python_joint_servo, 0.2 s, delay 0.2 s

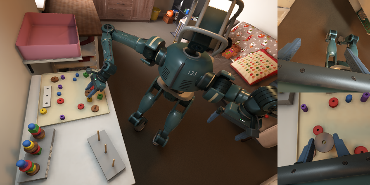R joints 98 83 -111 132 42 -74 -94, 434 -386 100, 57 -29 -77, -46 -89 0, 46. L joints 144 69 -105 121 -55 110 -124, 299 292 320, 0 0 -100, 0 -100 0, 110. Torso joints 299. Base. Camera 753 79 778, -60 -26 -76, -57 80 17
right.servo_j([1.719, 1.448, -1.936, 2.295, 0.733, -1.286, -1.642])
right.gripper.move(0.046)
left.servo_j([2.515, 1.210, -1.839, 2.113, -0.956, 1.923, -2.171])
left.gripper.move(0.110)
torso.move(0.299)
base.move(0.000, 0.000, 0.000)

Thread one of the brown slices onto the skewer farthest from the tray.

right.servo_j([1.771, 1.089, -1.928, 2.236, 0.830, -1.422, -1.446])
right.gripper.move(0.036)
left.servo_j([2.519, 1.210, -1.844, 2.113, -0.956, 1.922, -2.173])
